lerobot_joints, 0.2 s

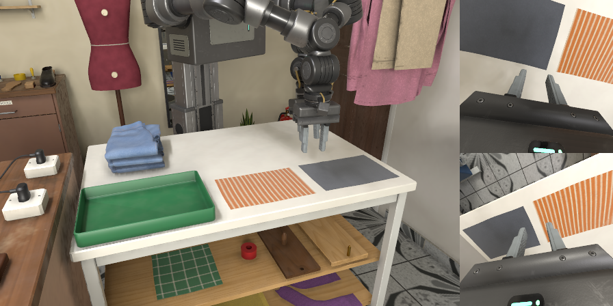R joints 97 9 -122 71 -63 16 6, 609 -145 946, 0 0 -100, -53 -85 0, 40. L joints 91 -3 -113 90 -63 -11 -21, 509 -24 918, 20 -8 -98, -41 -91 -1, 41. Torso joints 811. Base. Camera 1102 -877 1313, -69 60 -41, 67 75 -2
{"right_j1.pos": 96.5, "right_j2.pos": 9.4, "right_j3.pos": -121.7, "right_j4.pos": 71.1, "right_j5.pos": -62.6, "right_j6.pos": 16.0, "right_j7.pos": 5.9, "right_grip.pos": 37, "left_j1.pos": 90.8, "left_j2.pos": -2.8, "left_j3.pos": -113.0, "left_j4.pos": 90.3, "left_j5.pos": -62.7, "left_j6.pos": -11.0, "left_j7.pos": -21.5, "left_grip.pos": 37, "t1.pos": 811.2, "forward.pos": 0.0, "left.pos": 0.0, "turn_left.pos": 0.0}

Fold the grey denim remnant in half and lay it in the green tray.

{"right_j1.pos": 92.7, "right_j2.pos": 4.4, "right_j3.pos": -124.1, "right_j4.pos": 62.2, "right_j5.pos": -60.1, "right_j6.pos": 17.2, "right_j7.pos": 0.8, "right_grip.pos": 37, "left_j1.pos": 88.4, "left_j2.pos": -5.3, "left_j3.pos": -114.5, "left_j4.pos": 86.0, "left_j5.pos": -61.1, "left_j6.pos": -12.8, "left_j7.pos": -23.1, "left_grip.pos": 37, "t1.pos": 811.2, "forward.pos": 0.1, "left.pos": 0.0, "turn_left.pos": 0.0}
